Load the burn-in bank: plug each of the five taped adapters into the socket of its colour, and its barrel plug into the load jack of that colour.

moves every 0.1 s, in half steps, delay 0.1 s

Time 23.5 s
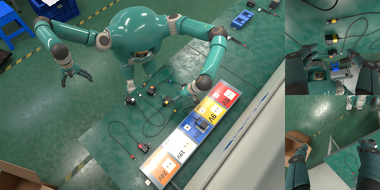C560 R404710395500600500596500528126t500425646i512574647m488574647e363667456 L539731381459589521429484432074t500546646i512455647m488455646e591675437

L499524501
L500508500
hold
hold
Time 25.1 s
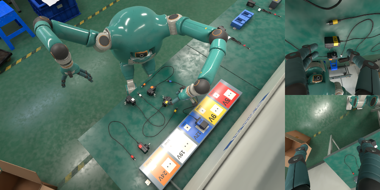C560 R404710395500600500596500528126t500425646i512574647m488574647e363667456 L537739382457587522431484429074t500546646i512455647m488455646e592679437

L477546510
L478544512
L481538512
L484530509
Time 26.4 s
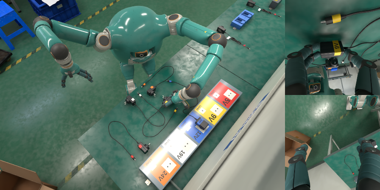C560 R404710395500600500596500528126t500425646i512574647m488574647e363666456 L530753385456587522431483429059t500539646i512462647m488463646e592683435

Lt500484496i500511498m500511498
Lt500469490i500523495m500522495
Lt500462486i500529492m500528492
Lt500465487i500529492
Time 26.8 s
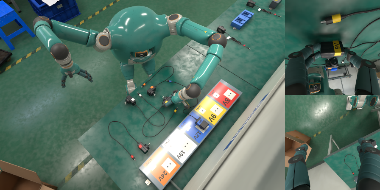C560 R404710395500600500596500528126t500425646i512574647m488574647e363666456 L530753385456587522431483429055t500536645i512463647m488464646e592683435

Lt500462485i500534490m500533490
Lt500463486
Lt500464487i500533491m500532491
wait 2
L500474500t500465488i500531492m500530492
L503444500500504500500i500531491
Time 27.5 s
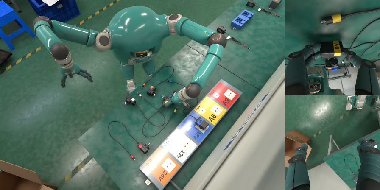C560 R404710395500600500596500528126t500425646i512574647m488574647e363666456 L530753385456587522431483429054t500535645i512463647m488464646e592683435

L511424498496514496500t500466488
L523420496492526491500
L537436493489542488500e477466499
L547456492485554486500
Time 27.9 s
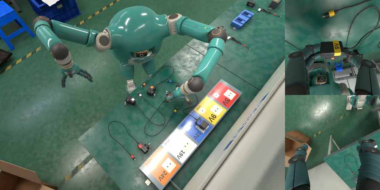C560 R404710395500600500596500528126t500425646i512574647m488574647e363666456 L534736385463590524421483441054t500535645i512463647m488464646e591677436

L551466491482558486500
L551468491479558489500
L550468493478560490500
L551468494475558493500
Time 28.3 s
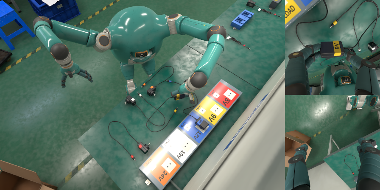C560 R404710395500600500596500528126t500425646i512574647m488574647e363666456 L546728383483596523402486483054t500535645i512463647m488464646e588673437

L554470494473556497500
L557472494470554500500e539486543
L560476495464550505500
L563482495458546511500
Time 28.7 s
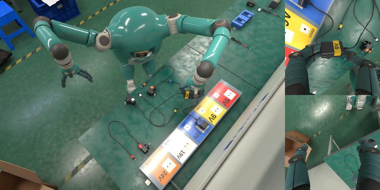C560 R404710395500600500596500528126t500425646i512574647m488574647e363666456 L558722381491599506404489528054t500535645i512463647m488464646e594670443

L565488495454540517500
L565494495452534522500
L565500495452528527500
L563504495452524533500
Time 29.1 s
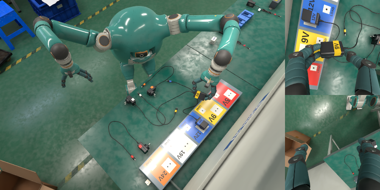C560 R404710395500600500596500528126t500425646i512574647m488574647e363667456 L572720379475594476418493557054t500535645i512463647m488464646e610675460

L564506493451522536500
L564508493453520537500
L566512492454518539500
L564520488458518538500
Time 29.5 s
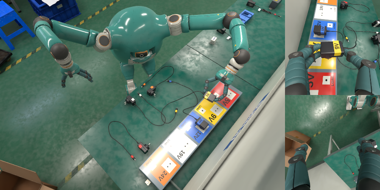C560 R404710395500600500596500528126t500425646i512574647m488574647e363667456 L586721377446569452430495572054t500535645i512463647m488464646e621685478

L559538482469514528500e506534492
L546552477479510519500
L529550479490506509500
L516542485
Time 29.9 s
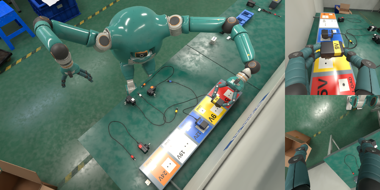C560 R404710395500600500596500528126t500425646i512574647m488574647e363667456 L598729373430547446438498578054t500535645i512463647m488464646e623693479

L506520492
hold
hold
L499500501
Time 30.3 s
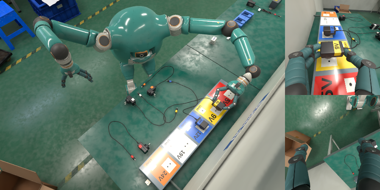C560 R404710395500600500596500528126t500425646i512574647m488574647e363667456 L599733372430546446438498579054t500535645i512463647m488464646e622697475

hold
hold
L500504503501500499500
L500508506503502497500
L500510506
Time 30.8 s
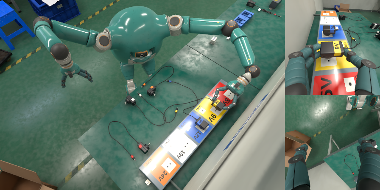C560 R404710395500600500596500528126t500425646i512574647m488574647e363667456 L599734372430547446438498579054t500535645i512463647m488464646e623696476

L499510501
L500512500
L500514500e503514500
L500518500e504522504
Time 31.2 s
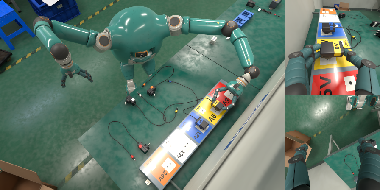C560 R404710395500600500596500528126t500425646i512574647m488574647e363667456 L599737373430548447439498579054t500535645i512463647m488464646e623697475

L500524500e501518499
L501528501504500499500e497514497
L504536502507500496500
L504536502510500496500
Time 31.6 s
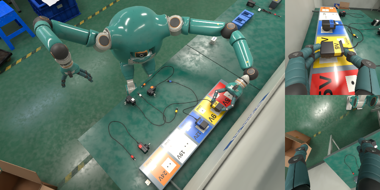C560 R404710395500600500596500528126t500425646i512574647m488574647e363666456 L599740373430548447439498579054t500535645i512463646m488464646e623701475

L506542503510500496500
L504542502i500529492m500529492
L504536502509500498500
hold
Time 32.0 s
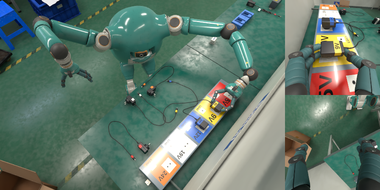C560 R404710395500600500596500528126t500425646i512574647m488574647e363666456 L599741372431550448439497579054t500536645i512464646m488465646e623701474

Lt500464487
L506532503507500499500
L504522502503500500500
L503508500499500501500
L501500501499500501500
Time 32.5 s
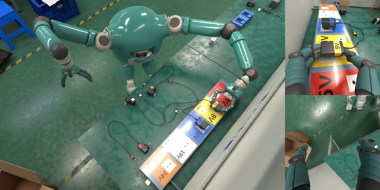C560 R404710395500600500596500528126t500425646i512574647m488574647e363667456 L599741372431550448439498579054t500535645i512464646m488465646e623702475

L500494500499500501500
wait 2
L503498500t500472492i500523495m500523495
L503502500t500490498i500508499m500508499
Lt500501500i500499500m500499500
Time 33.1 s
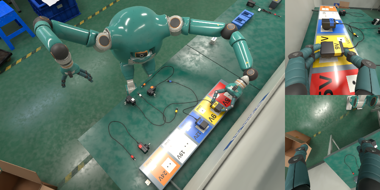C560 R404710395500600500596500528126t500425646i512574647m488574647e363667456 L599741372430548447439498579054t500535645i512464646m488465646e623702475

Lt500502500i500498500m500498500
Lt500502500i500497500m500497500
Lt500503500i500496500m500496500
Lt500504500m500496500
Lt500504500i500498500
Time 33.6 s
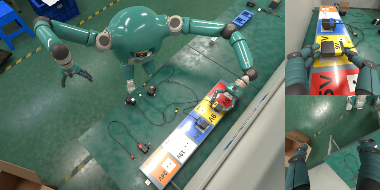C560 R404710395500600500596500528126t500425646i512574647m488574647e363666456 L599741372430548447439498579063t500540645i512460646m488461646e623702475

L499502501t500502501
hold
L500502500
hold
hold
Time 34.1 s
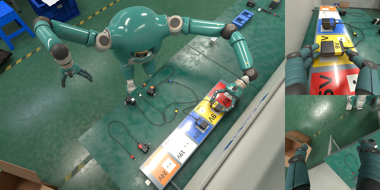C560 R404710395500600500596500528126t500425646i512574647m488574647e363666456 L599741373430548447439498579067t500543646i512459646m488459646e623702475

hold
L512482511t500504500i500496500m500496500
L523462522
L507448532506508492500m500496500
L476448536514520482500
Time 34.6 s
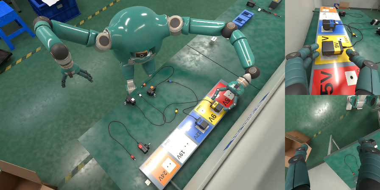C560 R404710395500600500596500528126t500425646i512574647m488574647e363666456 L601739374430548447439498579070t500544646i512457647m488457646e623700478

L432458535520534471500
L395472533525542462500
L379478531525544456500
L378480532521546454500
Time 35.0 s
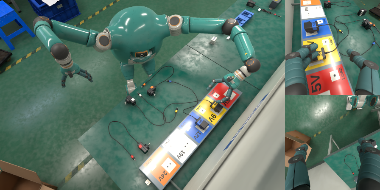C560 R404710395500600500596500528126t500425646i512574647m488574647e363666456 L592729382431565467455497589075t500547646i512455646m488455646e622693474

L377482533518548454500
L375484535514548453500e448460415
L375488535510548451500e436456415
L374492536504548451500e424456413
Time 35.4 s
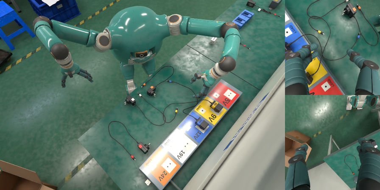C560 R404710395500600500596500528126t500425646i512574647m488574647e363666456 L565726390453588500487493599075t500547646i512455646m488455646e613686458

L374498536501548450500e410460412
L375502538495550450500e391454415
L373506539491550451500
L372508540487550453500
